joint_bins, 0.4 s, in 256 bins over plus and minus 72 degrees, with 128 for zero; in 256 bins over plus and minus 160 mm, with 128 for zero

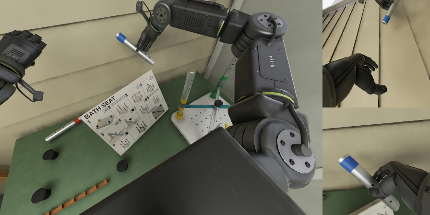R joints 108 52 -100 89 93 -54 80, 628 -195 386, 5 65 -76, 89 -38 -26, 24, tips 13 20 104, 18 56 105, 4 56 106, -10 55 102, -23 52 92. L joints 83 56 -74 116 15 -40 18, 628 156 461, 92 16 -36, -32 82 -47, 51, tips 12 -7 104, 17 -71 106, 4 -71 106, -10 -71 102, -23 -73 92. Torso joints 653. Base. Camera 117 -34 651, 49 -28 -82, -49 -87 0

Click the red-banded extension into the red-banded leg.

128 129 128 129 128 128 128 30 128 128 128 128 128 128 128 128 128 128 128 128 128 128 128 128 128 128 129 128 127 128 163 128 128 128 128 128 128 128 128 128 128 128 128 128 128 128 128 145 168 125
